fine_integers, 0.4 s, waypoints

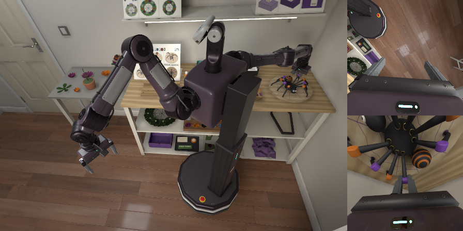R -193 -845 97, -6 -42 -90, 99 -14 1, 13. L 191 587 320, 0 0 -100, 0 100 0, 110. Base. Camera -348 648 1031, 49 -46 -74, -74 -67 -7
-19313,-84541,9659,21244,18373,-4717,1292,19104,58674,32011,-4,-31398,15,11000,0,0,0

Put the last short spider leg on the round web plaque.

-19412,-84534,8092,21246,18378,-4733,0,19106,58671,32014,-3,-31392,29,11000,8,8,-1
